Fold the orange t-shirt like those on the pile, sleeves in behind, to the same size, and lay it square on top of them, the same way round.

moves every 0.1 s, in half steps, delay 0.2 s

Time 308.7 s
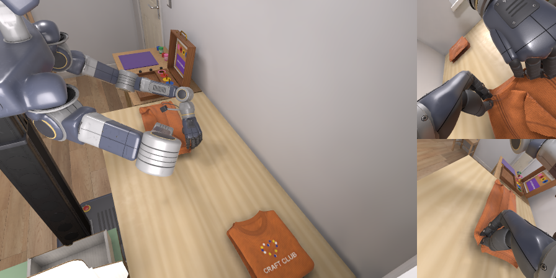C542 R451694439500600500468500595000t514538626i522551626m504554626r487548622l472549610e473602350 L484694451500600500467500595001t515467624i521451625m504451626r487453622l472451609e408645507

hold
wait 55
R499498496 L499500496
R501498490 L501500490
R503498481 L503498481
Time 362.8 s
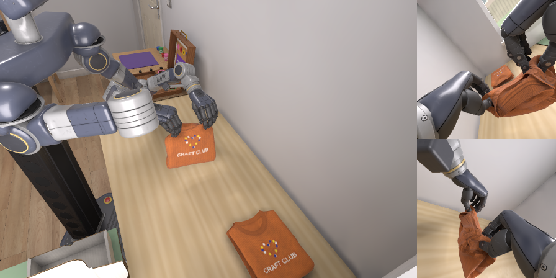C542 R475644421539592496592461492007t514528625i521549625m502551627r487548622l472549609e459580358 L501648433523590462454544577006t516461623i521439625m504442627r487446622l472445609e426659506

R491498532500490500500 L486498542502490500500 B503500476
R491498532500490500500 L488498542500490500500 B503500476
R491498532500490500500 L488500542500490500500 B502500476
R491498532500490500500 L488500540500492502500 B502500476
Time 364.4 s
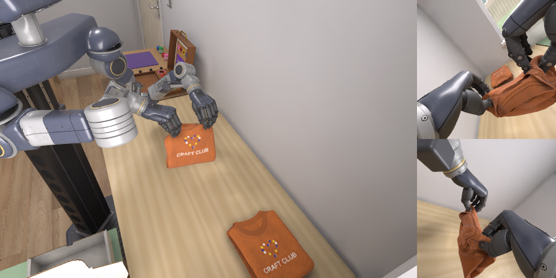C542 R475644420539592496592461491007t514528625i521549625m502551627r487548622l472549609e448583353 L501648433522590462454544577006t516461623i521439625m504442627r487447622l472445609e428668490

R491498524502494500500 L489498532500492500500 B502500481
R493498523502494500500 L490498530500494500500 B502500482
R493498521500492500500 L490498530500494500500 B502501483
R493500521500492500500 L492498527500494500500 B502501484
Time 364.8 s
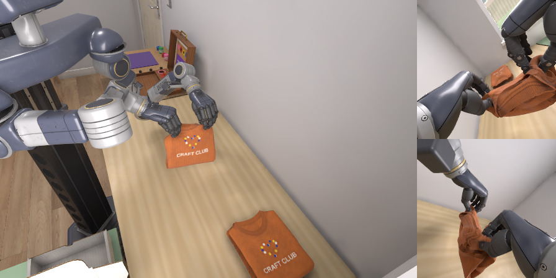C542 R474644420539592496592461491007t514528625i521549625m502551627r487548622l472549609e446583352 L501648433522590462454544577006t516461623i521439625m504442627r487446622l472445609e429669485

R491500524500494498500 L492498527500494500500 B502500485
R493498521500496498500 L492498525500494500500 B502499486
R492498517500496500500 L491498522500494500500 B501500486
R492498515500494500500 L491498522502494500500 B501500487
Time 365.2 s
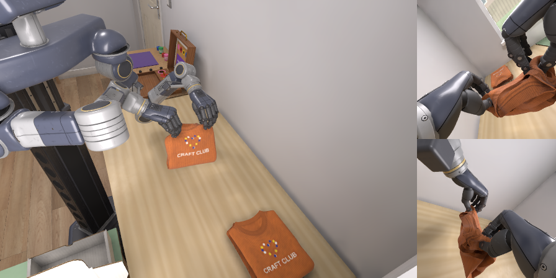C542 R474644420539592496592461491007t514528625i521549625m502551627r487548622l472549609e444583352 L501648433522590462454544577006t516461623i521439625m504442627r487446622l472445609e430670481

R494498515500494500500 L491500522502494500500 B502500488
R494498515500496500500e500494512 L493500521500496500500 B502500488
R494498515500496500500 L494498517500496500500 B501500489
R494498513500496500500 L494498517500496500500 B501500490
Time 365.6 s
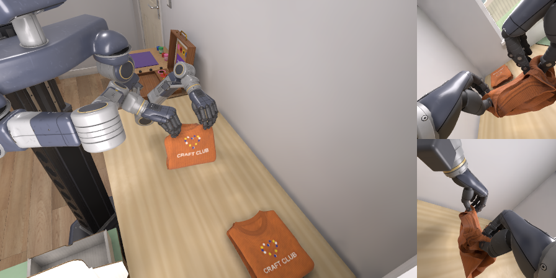C542 R474644420539592496592461491007t514528625i521549625m502551627r487548622l472549609e442583351 L501648433522590462454544577006t516461623i521439625m504442627r487446622l472445609e430671478

R494498511502496500500 L494498517500496500500 B501500491
R496498511 L494498513500496500500 B501500492
R495498509500498498500 L496498511 B501500493
R495498509 L496500511500498498500 B501500494
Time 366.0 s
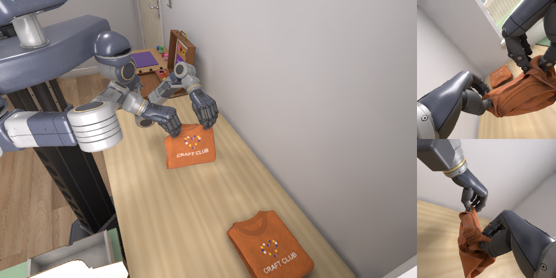C542 R474644420538592497592461491007t514528625i521549625m502551627r487548622l472549609e441583351 L501648432522590462454544577006t516461623i521439625m504442627r487446622l472445609e431671475

R495498507500498500500 L495500509 B500500495
R495498505 L495498507500498500500 B500500496
R494498503500498500500 L495496507 B500500496
L497498505500498500500
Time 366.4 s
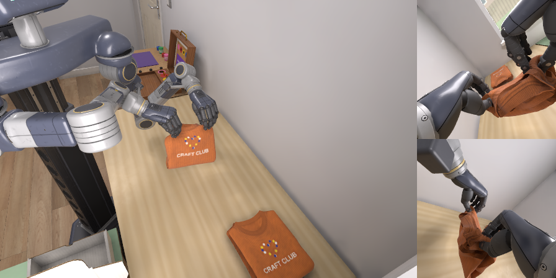C542 R474644420539592496592461491007t514528625i521549625m502551627r487548622l472549609e441584351 L501648432522590462455544577006t516461623i521439625m504442627r487446622l472445609e431672474

R498498500 B500500498
L498498500
hold
hold
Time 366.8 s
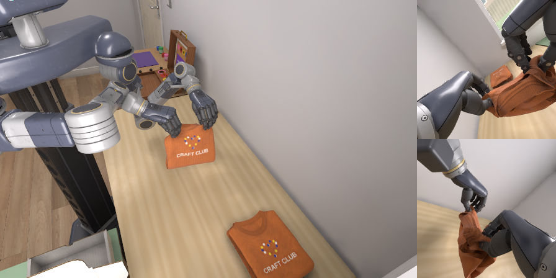C542 R474644420539592496592461491007t514528625i521549625m502551627r487548622l472549609e440584350 L501648432522590462454544577006t516461623i521439625m504442627r487446622l472445609e431672473

hold
hold
hold
B500500499
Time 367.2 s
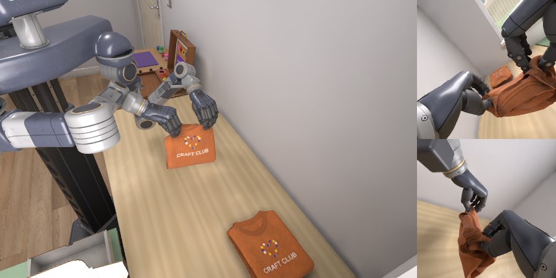C542 R474644420539592496592461490007t514528625i521549625m502551627r487548622l472549609e440584350 L501648432522590462454544577006t516461623i521439625m504442627r487446622l472445609e431672474

B501500490
B504500474
B506500458
B507500450
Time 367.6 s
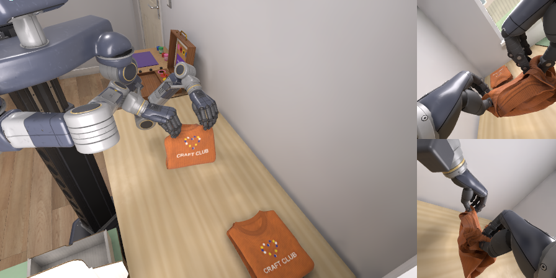C542 R475644418539592495591461489007t514528625i521549625m502551627r487548622l472549609e438584348 L501648430521590461456544578006t516461623i521439625m504442627r487447622l472445609e434672471

B507500452
B505500464
B502500483
hold
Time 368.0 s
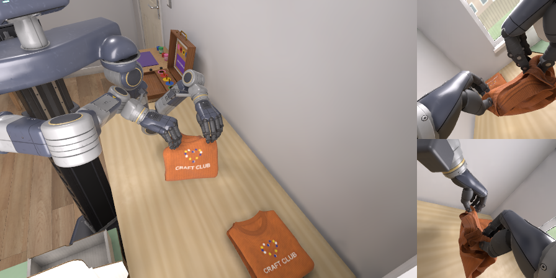C542 R477644401537592490589461475007t513528625i521549625m502551627r487548622l472549609e430584339 L505648409515590459468544584006t516461623i521439625m504442627r487447622l472445609e443672461

hold
hold
hold
hold
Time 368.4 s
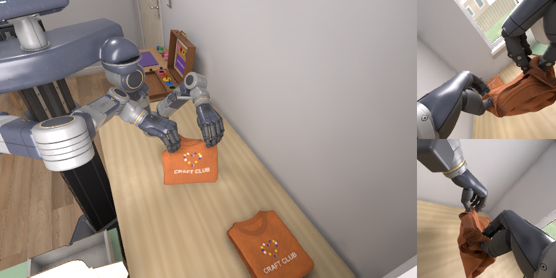C542 R476644401538592489588461474007t513528625i521549625m502551627r487548622l472549609e430584339 L504648409515590459469544584006t516461623i521439625m504442627r487447622l472445609e443672461

hold
hold
hold
hold
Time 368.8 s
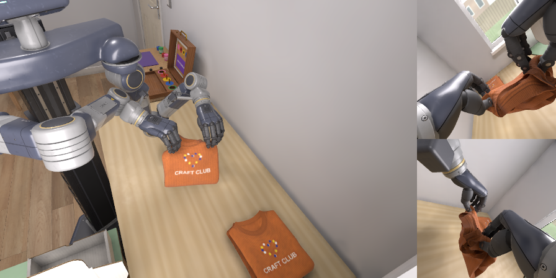C542 R476644400537592489588461474007t513528625i521549625m502551627r487548622l472549609e430584338 L505648408514590459469544584006t516461623i521439625m504442627r487447622l472445609e443672461

hold
hold
hold
hold
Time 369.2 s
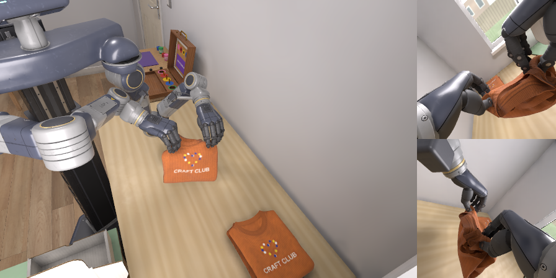C542 R476644400537592489588461474007t513528625i521549625m502551627r487548622l472549609e430584338 L505648408514590459469544584006t516461623i521439625m504442627r487447622l472445609e443672461

hold
hold
hold
hold
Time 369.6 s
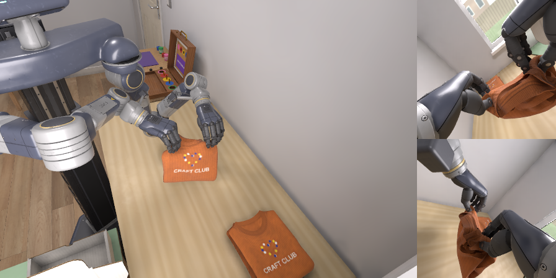C542 R476644400537592489588461474007t513528625i521549625m502551627r487548622l472549609e430584338 L505648408514590459469544584006t516461623i521439625m504442627r487447622l472445609e443672461

hold
hold
hold
hold
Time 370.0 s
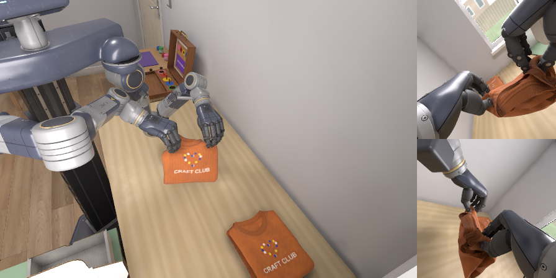C542 R476644400537592489588461474007t513528625i521549625m502551627r487548622l472549609e430584338 L505648408514590459469544584006t516461623i521439625m504442627r487447622l472445609e443672461

hold
hold
hold
hold
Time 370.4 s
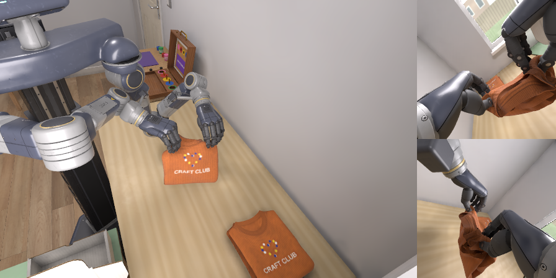C542 R476644400537592489588461474007t513528625i521549625m502551627r487548622l472549609e430584338 L505648408514590459469544584006t516461623i521439625m504442627r487447622l472445609e443672461

hold
hold
hold
hold
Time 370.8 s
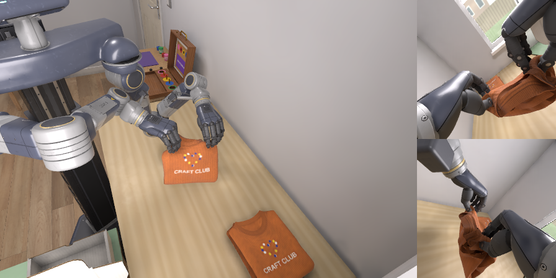C542 R476644400537592489588461474007t513528625i521549625m502551627r487548622l472549609e430584338 L505648408514590459469544584006t516461623i521439625m504442627r487447622l472445609e443672461

hold
hold
hold
hold
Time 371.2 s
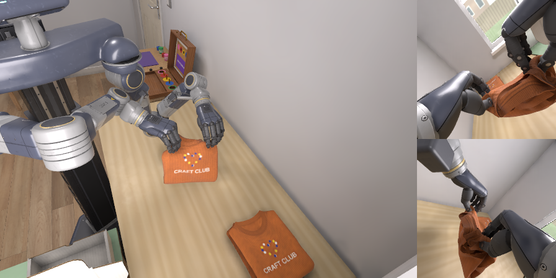C542 R476644400537592489588461474007t513528625i521549625m502551627r487548622l472549609e430584338 L505648408514590459469544584006t516461623i521439625m504442627r487447622l472445609e443672461

hold
hold
hold
hold
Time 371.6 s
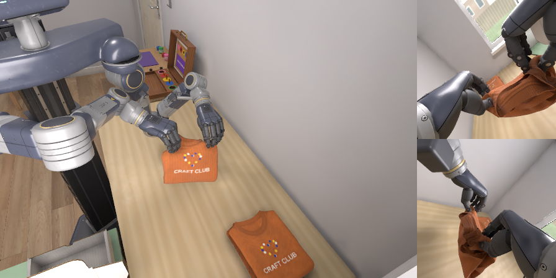C542 R476644400537592489588461474007t513528625i521549625m502551627r487548622l472549609e430584338 L505648408514590459469544584006t516461623i521439625m504442627r487447622l472445609e443672461

R498498498
R501498496 L502498498
R505498493 L505498493
R512500488500500498500 L513500490500498500500
R522500483 L522500485498496498500
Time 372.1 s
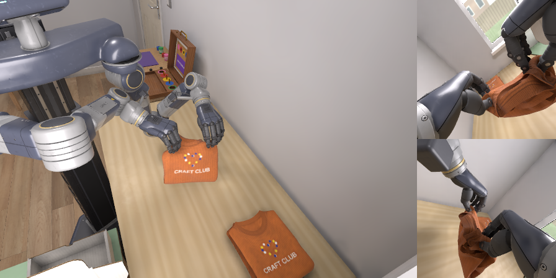C542 R477644400537592489588461474007t513528625i521549625m502551627r487548622l472549609e430584338 L505648408514590459469544584006t516461623i521439625m504442627r487447622l472445609e444671461

R531498477499498496500 L529498479498494498500
R536498472e489492479 L535498477498492498500
R542500468499498496500 L542498472498492498500
R547498463499498494500 L546498469497492496500
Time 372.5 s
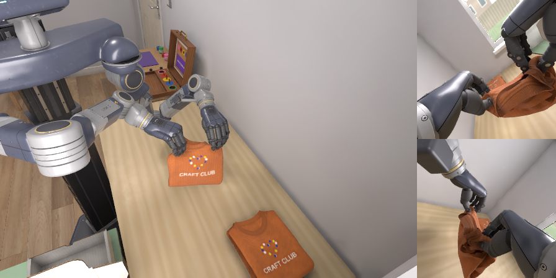C542 R483644396539591489588459475007t513528625i521549625m502551627r487548622l472549609e428584334 L511648404516589458466545583006t516461623i521439625m504442627r487447622l472445609e448670463

R552498458499498494500e488502473 L551500464497490496500
R556498453497498494500e489500477 L555500460495490497500
R557500449497496494500e486504474 L556498455495490497500
R559500447499496494500e486508474 L557498451495488497500
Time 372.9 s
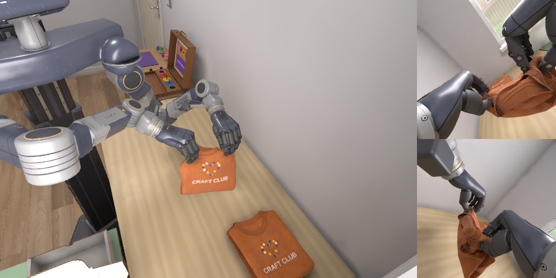C542 R495644387542590489587456477007t513528625i521549625m502551627r487548622l472549609e426584328 L523648396520588458462547580006t516461623i521439625m504442627r487447622l472445609e456668463

R560500441499498494500e486508474 L557498447495488497500
R557500437499498492500e486510474 L556500443495488497500
R555500433499496492500e486512476 L554500440495488497500
R552500430499498494500e487510478 L551498436497488496500
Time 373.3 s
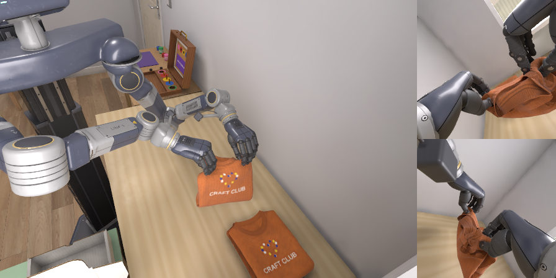C542 R509645375546588489586453479006t513528625i521549625m502551627r487548622l472549609e423585323 L536648385525587457456550575006t516461623i521439625m504442627r487446622l472445609e466664461

R552500426499500492500e491514483 L549498432497490496500
R550500426499500492500 L548500430497494496500
R548500426497502494500 L549500432497494496500
R548500428497502492500e499520494 L546500430495494497500
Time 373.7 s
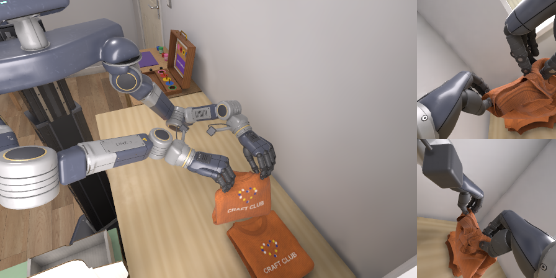C542 R522645359551586489583448481006t514528625i521549625m502551627r487548622l472549609e420588318 L549649370529586457452552571006t516461623i521439625m504442627r487446622l472445609e476659455

R546502429499502492500e502520498 L544500431495494497500
R544502429499502494500e502524498 L545500433497494496500
R542500431499502494500e507524503 L543500435
R541500433499502492500e505524505 L539500438497496496500
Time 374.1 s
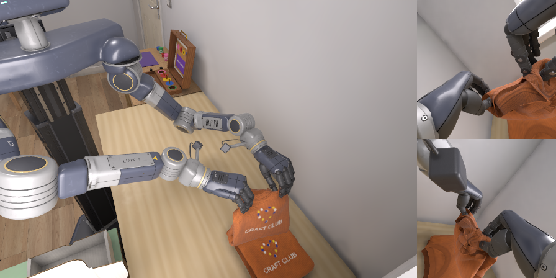C542 R533646343554583487581445481006t514528625i521549625m502551627r487548622l472549609e420592317 L560649354532584457450554568006t516461623i521439625m504442627r487446622l472445609e485652445

R537502438e507526509 L538500440497494496500
R534502442499500494500e510524513 L536500442498494498500
R531500447499502494500 L531500447498496498500
R527500452497502494500 L527500452497496496500
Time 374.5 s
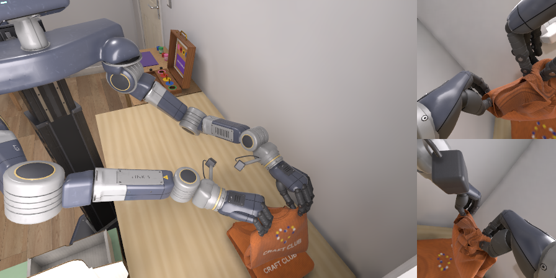C542 R543646329557581486579441480006t514529625i521549625m502551627r487548622l472549609e422597319 L570650340534583457449555566006t516461623i521439625m504442627r487446622l472445609e491645435

R524500456 L524500458
R521500463499500496500 L521500463498496498500
R515498467499502496500 L518500469
R511500476499502496500 L512498474
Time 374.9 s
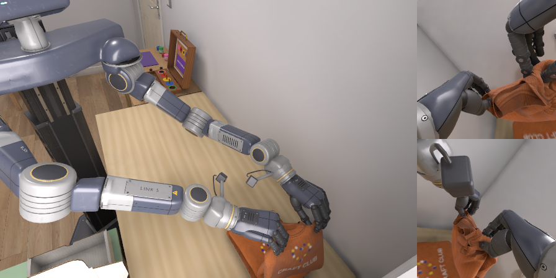C542 R550647318559579485577439481006t514529625i521549625m502551627r487548622l472549609e425601323 L577651330536582456448557564006t515461623i521439625m504442627r487446622l472445609e494638425

R508498483 L508498483500498498500
R503498492 L503498492
R497498496
L496496501
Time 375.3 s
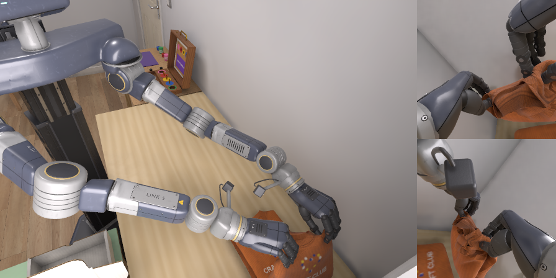C542 R554647313561578484575437480006t514529625i521549625m502551627r487548622l472549609e427604327 L580651325537582457447557563006t515461623i521439625m504442627r487446622l472445609e495634420

hold
hold
hold
hold
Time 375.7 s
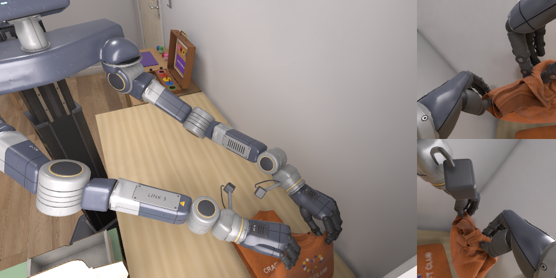C542 R554647313561578484575437480006t514529625i521549625m502551627r487548622l472549609e427604327 L580651324537582456447557563006t515461623i521439625m504442627r487446622l472445609e495634420

R490498501 L494496501
hold
L494496501
hold
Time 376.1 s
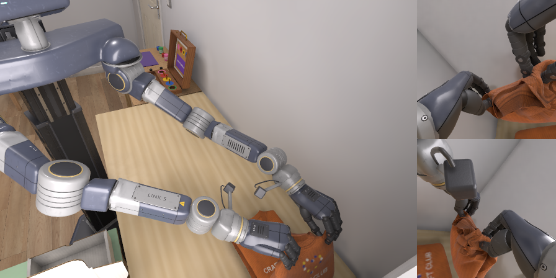C542 R553647313561578484575437480006t514529625i521549625m502551627r487548622l472549609e426604326 L580651324537582456447557563006t515461623i521439625m504442627r487446622l472445609e495634420

hold
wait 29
R492496501
Re500500502 Le504498499
R494496499e502502502 L494496501e506504499
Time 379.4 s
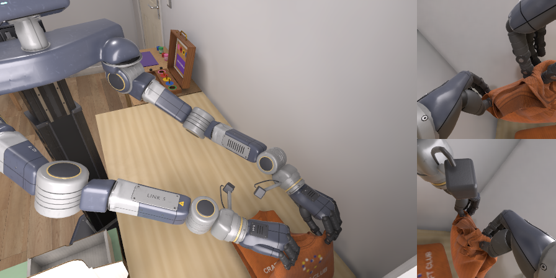C542 R553647313561578484575437480006t514529625i521549625m502551627r487548622l472549609e426604326 L580651324537582456447557563006t515461623i521439625m504442627r487446622l472445609e495634420

Re502504502 Le506512497
Re502502502 L496496501e505516495
Re501502504 Le507518495
Re501502504 Le507518495
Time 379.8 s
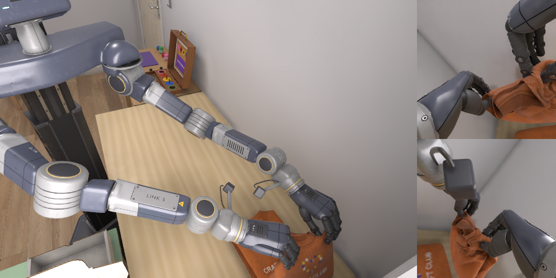C542 R553647313561578484575437480006t514529625i521549625m502551627r487548622l472549609e426604326 L580651324537582457447557563006t515461623i521439625m504442627r487446622l472445609e496637421

Re501504506 Le507518495
Re501504508 Le507518495
Re501506510 Le507520493
Re500508512 Le507520493
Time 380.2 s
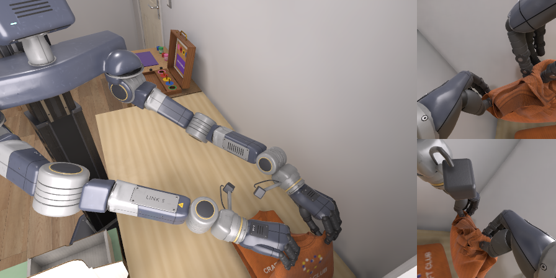C542 R553647313561578484575437480006t514529625i521549625m502551627r487548622l472549609e426604327 L580651324537582457447557563006t515461623i521439625m504442627r487446622l472445609e498642421

Re499508510 Le505516493
Re499510508 Le505514493
R492498501e499512506 Le503512493
R492502501e496512503 L496500501
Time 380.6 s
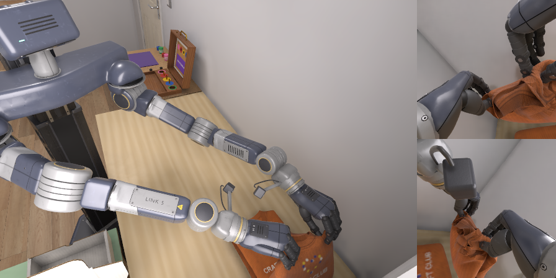C542 R554647313561578484575437480006t514529625i521549625m502551627r487548622l472549609e426606329 L580651324537582457447557563006t515461623i521439625m504442627r487446622l472445609e499647420

Re498510500
hold
hold
hold
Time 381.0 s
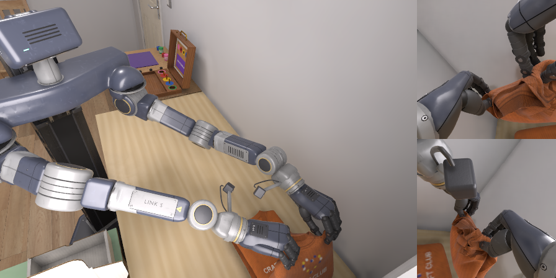C542 R553647313561578484575437480006t514529625i521549625m502551627r487548622l472549609e426607329 L580651324537582456447557563006t515461623i521439625m504442627r487446622l472445609e499648420

hold
hold
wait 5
R494502501500500498500 L498500500
R496504501 L500504498
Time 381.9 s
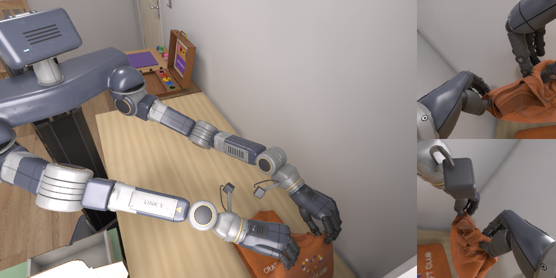C542 R553647313561578484575437480006t514529625i521549625m502551627r487548622l472549609e426607329 L580651324537582456447557563006t515461623i521439625m504442627r487446622l472445609e499648420

R498510498499500496500e501524494 L502508498498500498500
R498514498e501530490 L502512498
R497518496499500494500e502534490 L502518498498498498500
R499522496499500494500e503542492 L501520496495498497500
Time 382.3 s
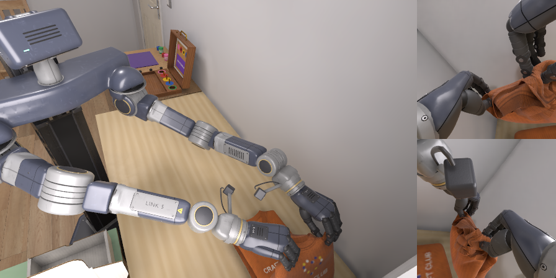C542 R554650313562577484574436481006t514529625i521549625m502551627r487548622l472549609e426611328 L581653324538581456447558562006t515461623i521439625m504442627r487446622l472445609e499649419

R500524498499500494500e502552490 L502524498
R498524498497500494500e499548490 L502522500497500496500
R497524496497500494500 L500520498497500496500
R497522496 L500522498498500498500
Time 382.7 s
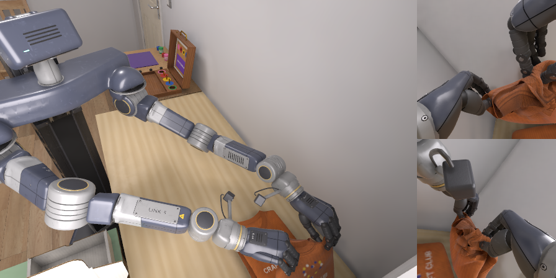C542 R555655312565574484572433481006t514529625i521549625m502551627r487548622l472549609e426620326 L582658323539580454448561561006t515461623i521439625m504442627r487446622l472445609e498652419

R496520499499500496500 L498520500498500498500
R496516501 L496514501495500497500
R496512499 L496510501
R496506501498500498500 L496506501
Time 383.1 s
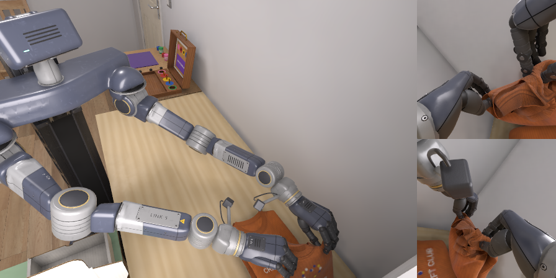C542 R556660311567572483570431481006t514529625i521549625m502551627r487548622l472549609e426628325 L583663323541578452450563559006t515461623i521439625m504442627r487446622l472445609e497654419

R494502501
L496498501
hold
hold
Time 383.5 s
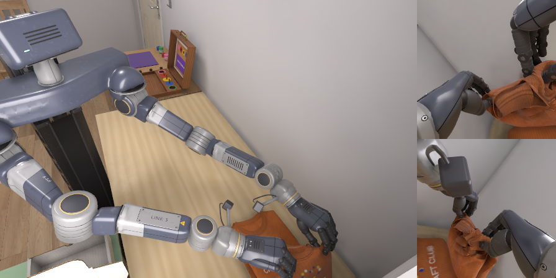C542 R556661311567572482570430482006t514529625i521549625m502551627r487548622l472549609e426630325 L583664323541578452450563559006t515461623i521439625m504442627r487446622l472445609e496655419

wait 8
R494500501 L494498501
R494502503 L494500503
R492504503502500502500 L495504505502500502500
R493506505503500504500 L493506507
R493508507501498504500 L491506509502502502500
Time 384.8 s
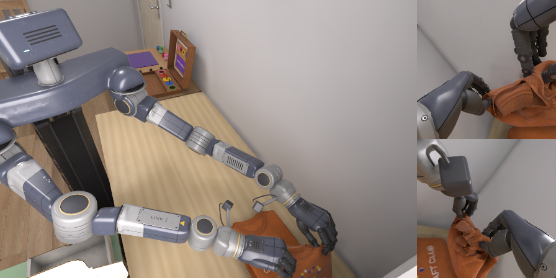C542 R556662311567572483570431482006t514529625i521549625m502551627r487548622l472549609e425630325 L583665323541578452450563559006t515461623i521439625m504442627r487446622l472445609e496655419

R492510511501498506500 L492510511502502502500
R488510516501498508500 L492510513504502501500
R488512516501496508500 L488510516507504503500
R486512516501496510500 L487510518507506505500
